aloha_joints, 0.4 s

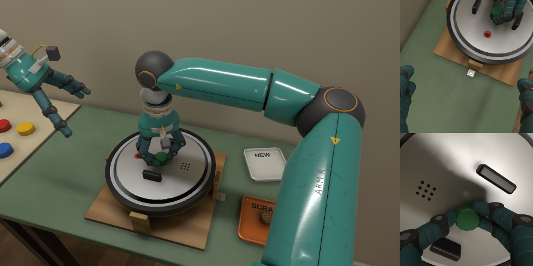R joints 127 56 -80 103 -75 89 143, 490 -75 915, 0 2 -100, -36 93 2, 20, tips 0 -19 145, 12 15 145, -12 21 146. L joints 96 60 -25 95 -79 100 -114, 542 131 1012, 7 -52 -85, -99 -13 0, 126, tips 0 76 146, 12 -74 147, -12 -74 147. Torso joints 356. Camera 85 -161 1375, 73 -1 -68, 2 -100 3
[1.682, 1.043, -0.438, 1.652, -1.377, 1.743, -1.985, 1.00, 0.000, 0.076, 0.146, 0.012, -0.074, 0.147, -0.012, -0.074, 0.147, 2.221, 0.986, -1.390, 1.789, -1.301, 1.546, 2.496, 0.16, 0.000, -0.019, 0.145, 0.012, 0.015, 0.145, -0.012, 0.021, 0.146, 0.356]

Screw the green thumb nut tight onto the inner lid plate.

[1.682, 1.043, -0.438, 1.652, -1.377, 1.743, -1.985, 1.00, 0.000, 0.076, 0.145, 0.012, -0.073, 0.147, -0.012, -0.074, 0.147, 2.228, 0.982, -1.383, 1.778, -1.295, 1.563, 2.454, 0.19, 0.000, -0.022, 0.145, 0.012, 0.018, 0.145, -0.012, 0.024, 0.146, 0.356]
